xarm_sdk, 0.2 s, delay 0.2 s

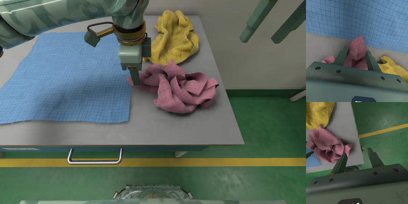R 504 -229 318, -1 3 -100, -1 -100 -3, 59. L 525 49 179, 0 -1 -100, 100 -1 0, 51. Base. Head 0 60. Camera 255 0 474, 50 0 -87, 0 -100 0
right.set_servo_cartesian([504.3, -228.9, 318.0, -178.5, 0.3, -0.5])
right.set_gripper_position(456)
left.set_servo_cartesian([524.9, 48.8, 178.6, -179.9, 0.3, 89.2])
left.set_gripper_position(394)
base.move(0.0, 0.0, 0.0)
head.move(0.0, 60.1)

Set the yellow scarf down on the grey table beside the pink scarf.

right.set_servo_cartesian([504.5, -228.8, 318.0, -178.6, 0.3, -0.5])
left.set_servo_cartesian([525.4, 48.7, 166.2, -179.9, 0.4, 89.2])
base.move(-0.1, -0.1, 0.0)
head.move(0.0, 60.0)
